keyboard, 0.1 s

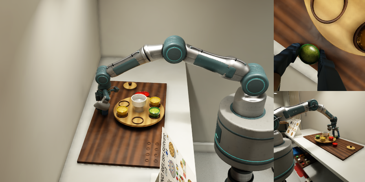R -177 1130 1593, -3 99 12, 24 12 -96, 56. Base. Camera 2026, 0 53 85, 100 0 0

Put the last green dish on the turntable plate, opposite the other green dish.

> r13 x9
